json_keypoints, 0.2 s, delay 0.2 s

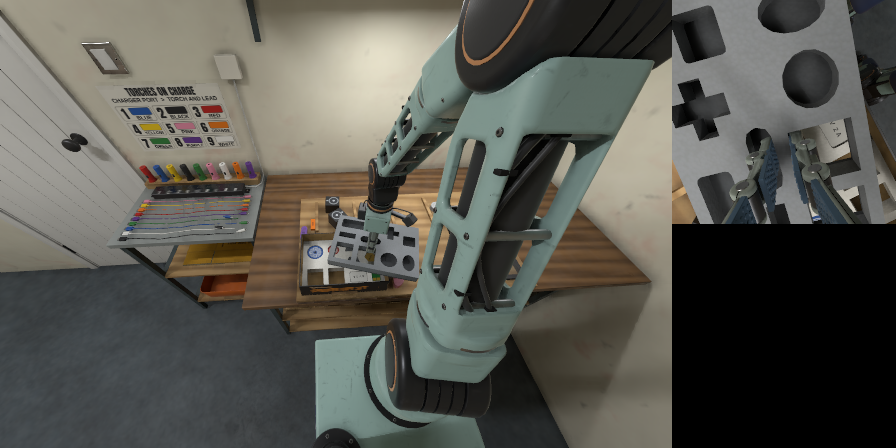R 374 -8 139, 0 -1 -100, -96 29 -1, 14. Base. Camera -4 130 724, 62 -4 -78, -7 -100 0
{"arm": {"points": [373.6, -6.9, 258.9, 390.3, -12.8, 139.0, 357.7, -3.1, 138.8]}, "base": [0.0, 0.0, 0.000]}

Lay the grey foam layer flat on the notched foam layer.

{"arm": {"points": [360.7, 80.9, 257.9, 375.9, 79.4, 138.0, 346.9, 80.7, 137.8]}, "base": [-0.1, 0.0, 0.000]}
